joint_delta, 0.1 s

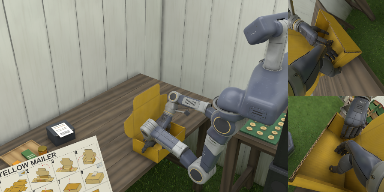R joints -22 37 30 53 20 -85 -91, 528 -38 817, 2 0 -100, 7 100 0, 55, tips 14 12 124, 21 81 125, 4 82 125, -13 82 122, -28 85 109. L joints -2 19 -2 80 27 -75 -94, 528 112 838, 40 17 -90, -7 99 16, 38, tips 15 -22 124, 21 -77 125, 4 -74 125, -13 -72 122, -28 -74 109. Torso joints 649. Base. Camera -273 1141 1904, 54 -68 -50, -78 -62 0

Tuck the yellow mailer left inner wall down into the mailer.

R507491505472500519484496t507501501i499494500m500501500r500500500l500500500 L506486504511512518480493t500496500i500505500m500502500r500501500l500503500 T499 B500500500
